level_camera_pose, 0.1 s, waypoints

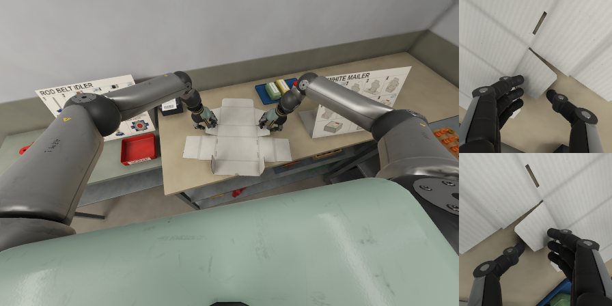R 210 663 512, -15 97 19, -84 -22 50, 38, tips 0 -27 144, 23 28 146, 0 28 146, -23 28 146. L -121 663 523, 15 97 18, -87 22 -45, 37, tips 0 27 144, 23 -28 146, 0 -28 146, -23 -28 146. Base. Head -11 62. Camera 698, 0 88 47, 100 0 0
R552666378485597519416478550038t500500500i500500500m500500500r500500500 L470666381515597518413522455037t500500500i500500500m500500500r500500500 B500500500 E500500

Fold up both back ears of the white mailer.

R553667378488598517416481550040t500498501i500499500m500499500r500499500 L470667381512598517413518455039t500502500i500499501m500499501r500499501 B500501500 E498498
